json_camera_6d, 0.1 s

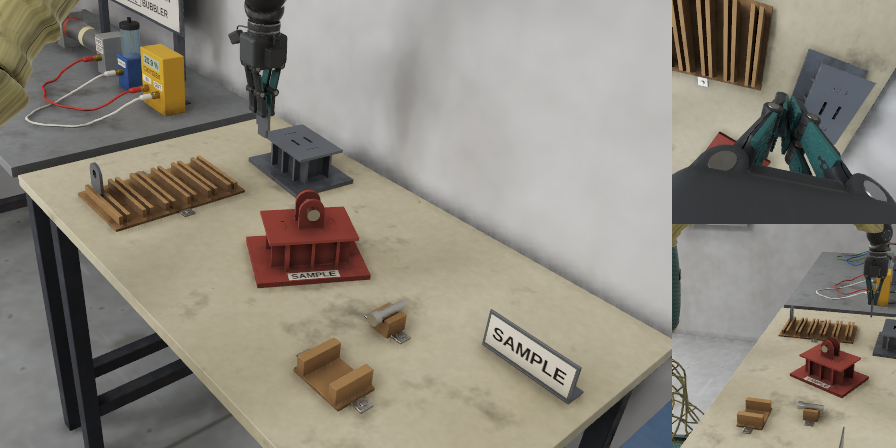R -152 -243 1425, -8 86 51, 79 -25 55, 6. Base. Camera 708, 8 -86 -51
{"arm": {"position": [-0.152, -0.243, 1.425], "rotation": [-0.605, -0.445, 0.660, 0.792, -0.254, 0.555], "gripper": 0.006}, "base": [0.000, 0.000, 0.000]}

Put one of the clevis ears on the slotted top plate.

{"arm": {"position": [-0.108, -0.259, 1.454], "rotation": [-0.598, -0.448, 0.665, 0.798, -0.249, 0.549], "gripper": 0.000}, "base": [0.000, 0.000, 0.000]}
